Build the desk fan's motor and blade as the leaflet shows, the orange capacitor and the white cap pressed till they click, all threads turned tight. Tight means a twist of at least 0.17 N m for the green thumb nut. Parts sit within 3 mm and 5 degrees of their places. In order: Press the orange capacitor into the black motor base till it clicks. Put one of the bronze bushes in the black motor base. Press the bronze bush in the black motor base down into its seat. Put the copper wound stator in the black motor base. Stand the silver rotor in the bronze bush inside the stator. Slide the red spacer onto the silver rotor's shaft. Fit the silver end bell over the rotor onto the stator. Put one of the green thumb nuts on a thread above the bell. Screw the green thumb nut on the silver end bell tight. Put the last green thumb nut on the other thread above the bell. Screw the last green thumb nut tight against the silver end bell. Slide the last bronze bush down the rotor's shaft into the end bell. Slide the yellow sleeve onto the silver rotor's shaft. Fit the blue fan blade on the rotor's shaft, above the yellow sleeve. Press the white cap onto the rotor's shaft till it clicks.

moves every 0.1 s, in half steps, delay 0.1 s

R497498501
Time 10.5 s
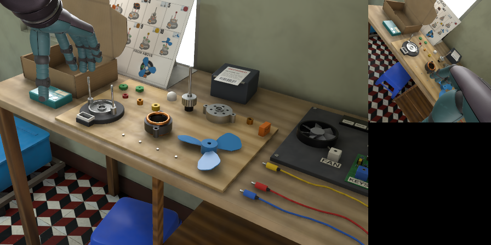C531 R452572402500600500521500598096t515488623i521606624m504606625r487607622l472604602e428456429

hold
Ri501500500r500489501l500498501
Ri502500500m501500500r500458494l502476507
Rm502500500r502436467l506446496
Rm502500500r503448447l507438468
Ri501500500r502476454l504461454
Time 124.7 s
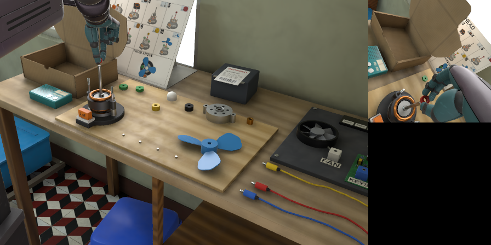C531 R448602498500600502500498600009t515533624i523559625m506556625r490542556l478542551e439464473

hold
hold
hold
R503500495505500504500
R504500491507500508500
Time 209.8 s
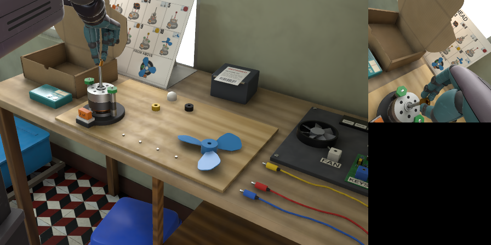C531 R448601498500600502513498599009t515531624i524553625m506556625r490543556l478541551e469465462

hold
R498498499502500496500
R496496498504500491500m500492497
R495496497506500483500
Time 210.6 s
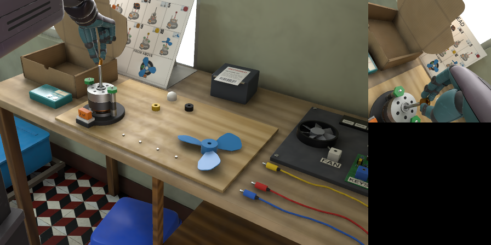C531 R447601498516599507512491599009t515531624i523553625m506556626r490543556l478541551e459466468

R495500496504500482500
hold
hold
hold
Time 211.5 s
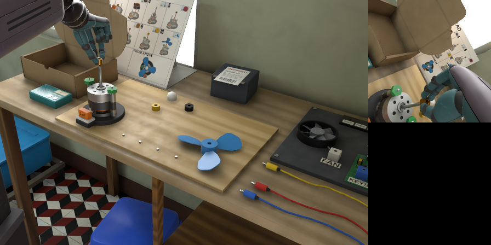C531 R447601498527596510511487599009t515531624i523553625m506556626r490543556l478541551e452470473

R499510497
R501516498
R501524498
R500532500499500502500m500491495
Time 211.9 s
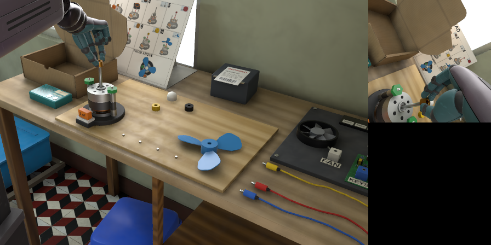C531 R447603498528595511510485598009t515531624i523553625m506556626r490543556l478541551e451473474

R500546500497500507500
R503556499495500515500
R504558500494500517500
R503552499494500517500t501511497i499496499m499495498
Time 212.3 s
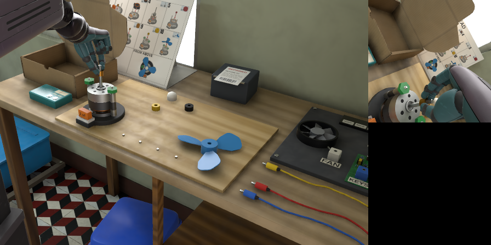C531 R447613498522597509511488599007t515531624i523552624m507555625r490543556l478541551e455480476

R500540500
R500528500e518528500
hold
R501508498
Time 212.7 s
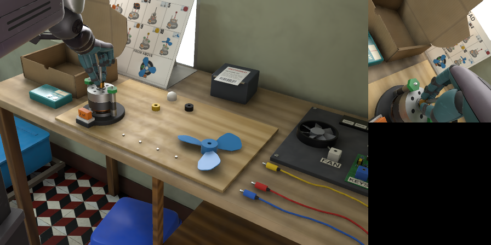C531 R446618498518598507512490599006t516532624i523550624m506555625r490543556l478541551e458485476

hold
hold
R499502497t500508498i500499499m500496499
R502500496499500502500t500503500i500499500m500499500
R502496496499500506500t500499500i500501500m500501500
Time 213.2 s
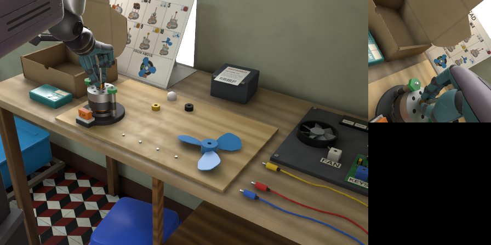C531 R447618498518598507512490599007t516531624i523550624m506555624r490543556l478541551e458485475

R505494494499500513500t500497500i500503500m500503500
R507490490497500521500t500495500i500505500m500506500
R510488489497500525500m500505500
R509488491498498523500t500500499i500503500
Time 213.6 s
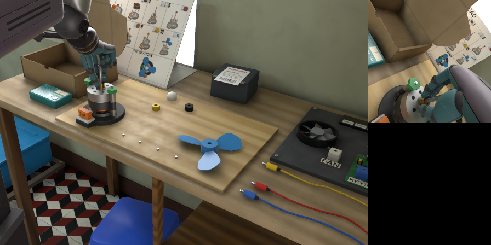C531 R447617497506600506513493599016t515526624i523555624m506560624r490543556l478541551e465483472

R507492494499498517500t500502500i500503500m500502500r500500501
Ri500508501m500503501r500500503l501498503
R501498498500500504500r500499504l501498506
Ri500506501m500502501
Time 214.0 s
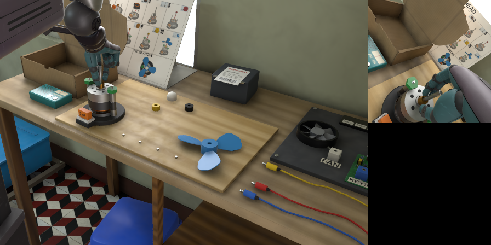C531 R448616497501600505512495599019t516529624i523562625m506563625r490542560l479539555e470482468

Rm500501500r500497504l500500503
Rm500501500r500498504l500500502
Rr500499504l500500502
R501498498t499506500i501495500m500495500r500500504l501500503
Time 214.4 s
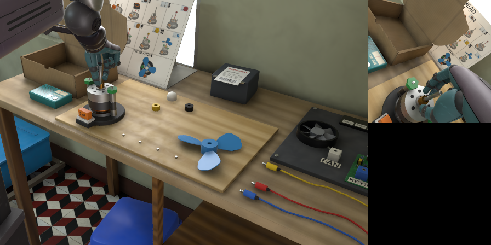C531 R447616497500600506512494599020t516529624i523564626m506564625r490540564l478539558e471482468

R501496498m500495500
R501498498i500494500m500495500
R501506498t500501500i500499500m500499500
R499516497t501510497i499495498m500495498r500500499l500500499
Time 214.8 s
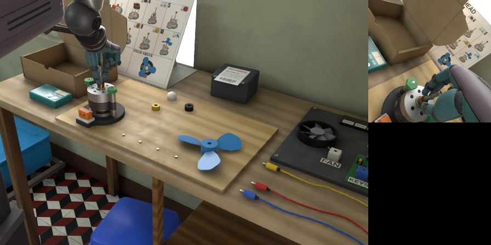C531 R448616497500600506512494599010t515534624i524558626m506559625r490540566l479539560e471482468

R499524497t500503500i500499500m500498500r500500499l500499500
R500528496t501507498i499495499m500497499l500500499
R500530496r500500498l500500498
R498532495497500501500t501506498i500498499
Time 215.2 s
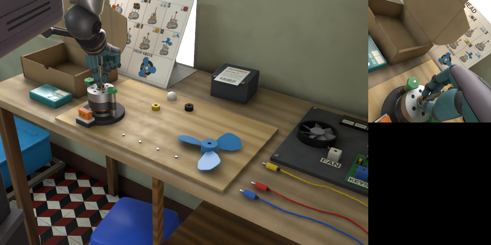C531 R447618497501600507512493599004t515536624i523555625m506555622r490540565l479539559e471484469

Rr500501498l500500498
R501528494m500501503r500501498
hold
R501522494
R502516492
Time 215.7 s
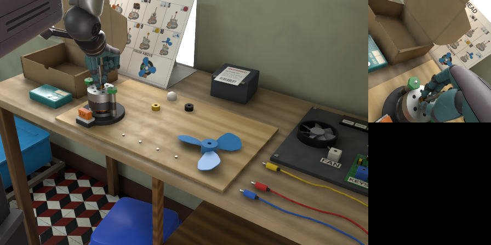C531 R447618497501600507512493599005t516534624i524554624m506554620r490541562l478539557e470485469

R502506492
R503492495
R503484495
R502478496t499505499i499498500
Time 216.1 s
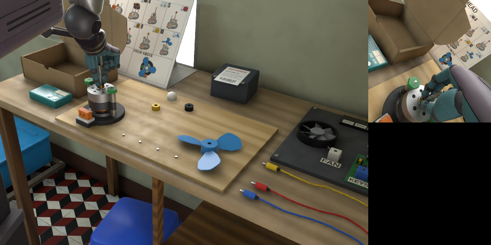C531 R448617497500600505512495599001t516539623i524554624m506556624r490541562l478539557e470483469

R501480498t499504499m500498500
Rt500504498i499497499m500496498r500500499l501501498
Rt500506498i500496499m500495498r500500497
R499496497i500498499m500498499l501501498
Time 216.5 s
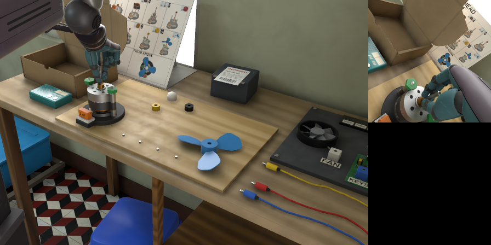C531 R448615497500600505512495599000t516539623i523553624m506554624r490541561l479540555e470480468

Ri500498500r500500497l500501498
Rr500501497l500501498
Rt500504499r500500498
Rt500498500i500504500m500504500r500500501l501499500
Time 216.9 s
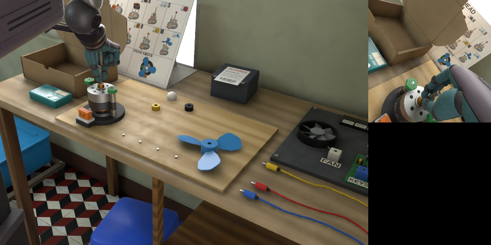C531 R447615497500600505512495599000t516540623i524553625m506555624r490541558l478541553e470480468

Rt499486501i502515501m500514501r500499504l500500502
R501498498t499478501i501520501m500520501l500499506
R501498498t499479501i500520500m500518501l500499505
Rr500500502
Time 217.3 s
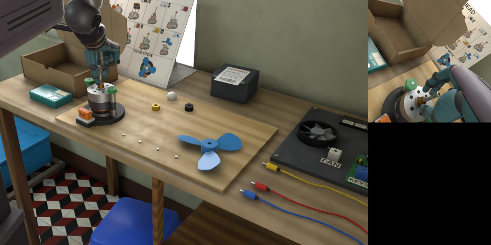C531 R448615497500600505512495599040t515519624i524574626m506575625r490540562l478540558e470480468

Rr500500502
Rr500500502l500500501
Rr500500502
Rr500500502
R499498497r500500502
R501488498
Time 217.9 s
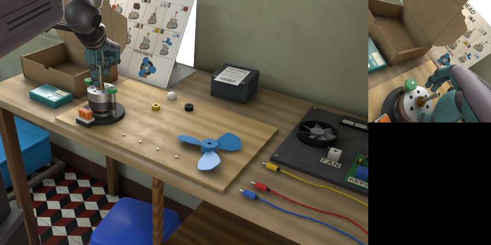C531 R448615497500600505512495599047t515516624i524578625m506577625r490540565l478539559e470480468

R503476499
R522464504
R544464510
R573488519498502499500
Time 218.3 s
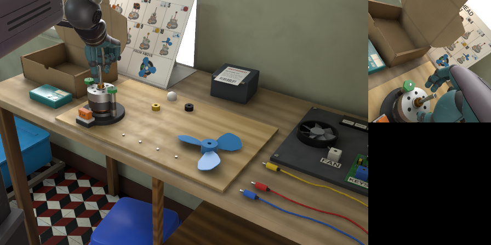C531 R449611497500600505512495599047t515516624i524578625m506577625r490540566l478539559e471475465

R593522523
R605550527496500500500
R608564528
R605570527497500501500
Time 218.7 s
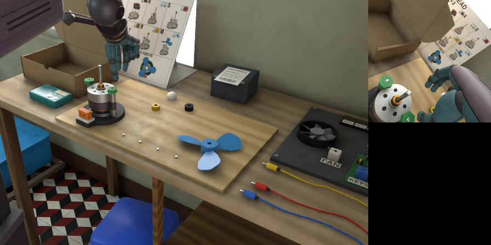C531 R464615502500600503513497599047t515516624i524578625m506577625r490540566l478539559e480479461

R598574526497500501500e561578469
R583576521498500499500e554584470
R563576516
R538564509
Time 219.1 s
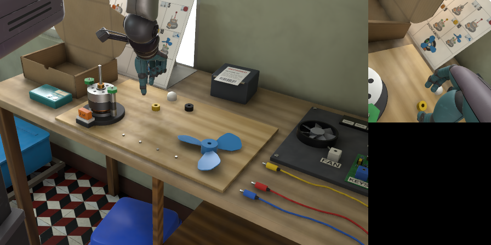C531 R481627506500600502513499599047t515516624i524578625m506577625r490540566l478539559e489493456

R516546503
R504526500
hold
hold
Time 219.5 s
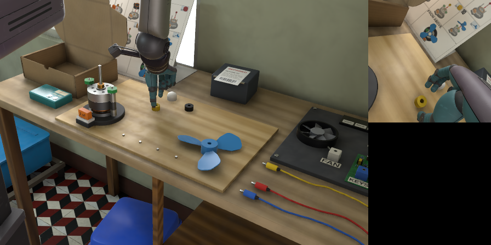C531 R484635507500600502513498599047t515516624i524578625m506577625r490540566l478539559e491500455

hold
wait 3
R496498498
hold
hold
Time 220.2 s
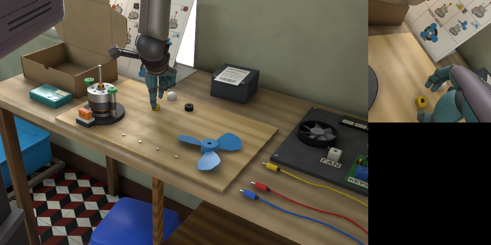C531 R484635507500600502513498599047t515516624i524578625m506577625r490540566l478539559e491500455

hold
R501510498t500505500i500495500m500495500
R501522498
R501530498t500505500m500495500
R500526500t500504500i500496500m500495500
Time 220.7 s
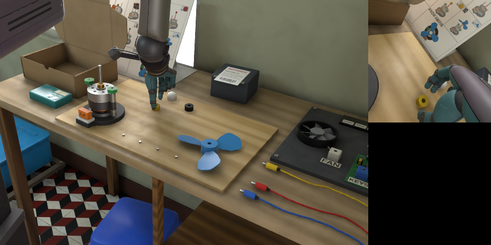C531 R484638507500600502513498599038t515520624i524573625m506573625r490540566l478539559e491503455

R500516500t500504500i500496500m500495500
Rt500504500i500496500m500495500
Rt500504500i500496500m500495500
Rt500504500i500496500m500495500
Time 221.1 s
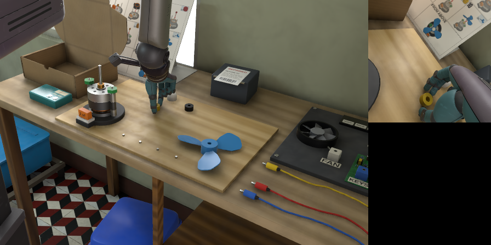C531 R484641507500600502513498599028t515524624i524568625m506567626r490540566l478539559e491505455

Rt500505500i500496500m500495500
Rt500505500i500496500m500494500
Rt500505500i500496500m500494500
Rt500505500i500496500m500494500
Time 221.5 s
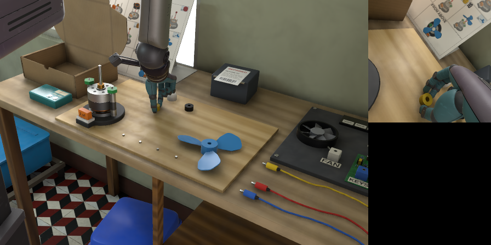C531 R484641507500600502513498599019t515528625i524563625m506561626r490540566l478539559e491505455

Rt500500499i500496500m500500499
Rt500500499i500495500
Rt500506498i499499499m500496498
Rt501512498i499498499m500493498r500500498l501500498
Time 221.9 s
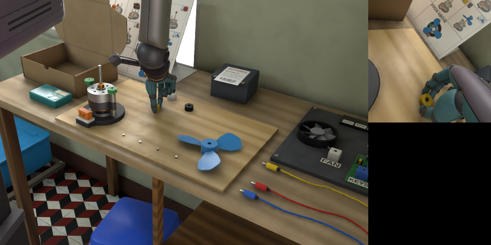C531 R484641507500600502513498599018t515527624i524561626m506560625r490540566l478539559e491505455

R499494497t501510498i499500499m500495499r500500497
R499482497i500498499l501500497
R493464497t501509498i499497499m500494498r500500497
R481442493t500510498i499496499r500500497l500500498
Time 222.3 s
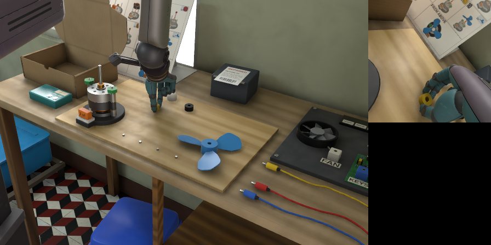C531 R484638507500600502513498599016t515530624i524562625m507560626r490540563l479539557e491502455

R461424489l500500498
R443412485500496500500r500500497l500501498
R430406480500494500500m499493497l501501498
R420406478500492500500t500511497i500495499r500501497l500501498
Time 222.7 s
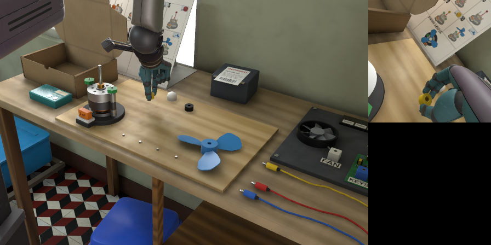C531 R476625505500600502511498599016t515530625i523562625m507560626r490540560l479540554e486488458

R416404476500492500500t500512497m499492497l500501498
R414406476500492500500t500513496
R413406475499492502500i499495498r499501498l500501498
R413410475499490502500
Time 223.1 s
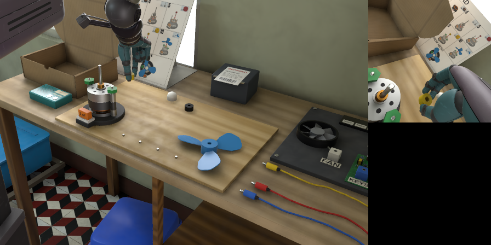C531 R462608501500600502507498600015t515530625i524562625m506559626r490541557l478541552e477472460

R419428475499490502500
R431456479m500492496r500502499
R449486485t500511497i499496499
R471508491t500509498i499497499m500493497
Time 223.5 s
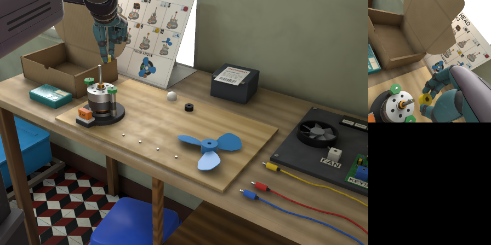C531 R450599498500600502502498600015t515530624i524561625m506559626r490542556l478542551e469463460

R489516495
hold
hold
hold
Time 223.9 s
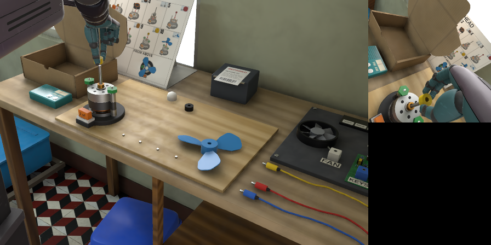C531 R448601497500600502502498600016t515529625i524561625m507559626r490543556l478542551e468465462

Rt500511497
hold
hold
Rt500511497
R501500498i499496499
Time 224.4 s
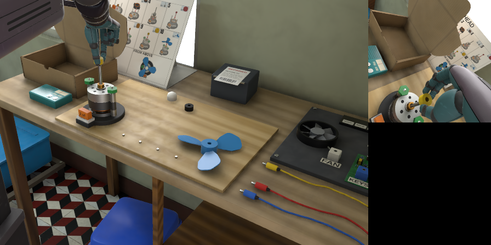C531 R448602497499600502502498600016t515529625i524562625m507559626r490543556l478542551e468465462

Rt500512497m499492496
hold
hold
R502500496501500494500
R502500496502500490500t500513497
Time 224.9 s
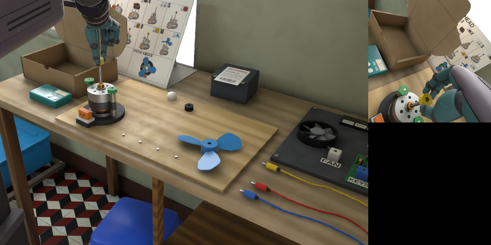C531 R448602497500600502502498600016t515530625i523562625m506558625r490543556l478542551e468465462

R502504496
R501508498
R501514498
R501518498
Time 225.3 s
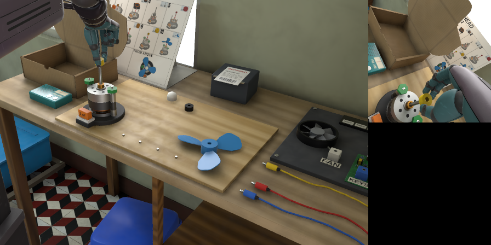C531 R448603497504600503502497600016t515530625i523562625m506559625r490543556l478542551e466466464

R501528498
R501540498
R499552497
R499558497e513564519
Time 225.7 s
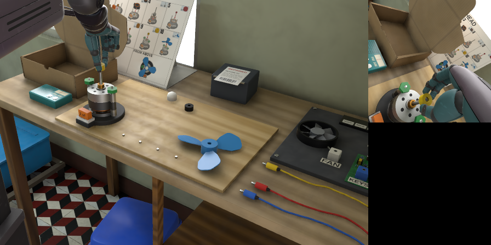C531 R448609497504600503502497600016t515530625i523562625m506559625r490543556l478542551e467472467

R499550497
R501536498
R501518498
R501508498
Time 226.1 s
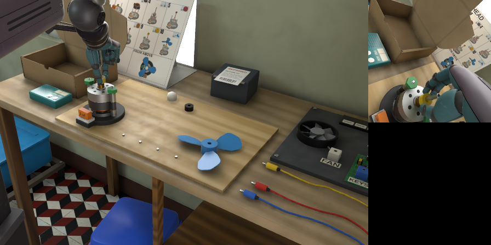C531 R448616497504600503502497600016t515530625i523562625m506559625r490543556l478542551e468480469

hold
Rt499513496m500492496
hold
hold
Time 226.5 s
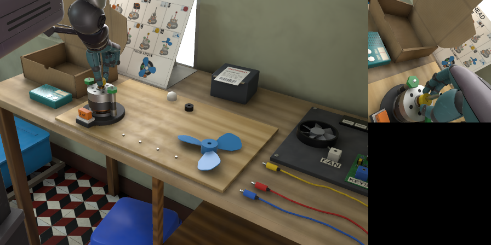C531 R448617497504600503502497600015t515530625i523562625m506559625r490543556l478542551e468480469

Rt499506498i500498499m500496498
R501498498t500500501i500499500m499500500
Rt500498500i500502500m500502500
Rt500496500i500505500m500504500
